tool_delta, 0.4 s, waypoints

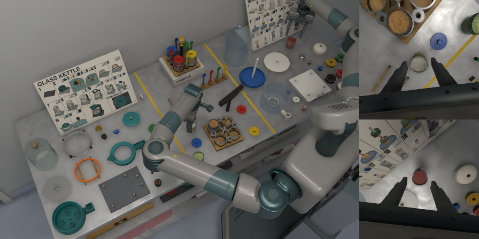R 637 1409 1401, -1 100 0, 96 0 -28, 66. L 54 1452 845, 0 100 0, -28 0 -96, 66. Base. Camera 2291, 0 86 51, 100 0 0

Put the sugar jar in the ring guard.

R500500500 L500500501500500500474 B500500500
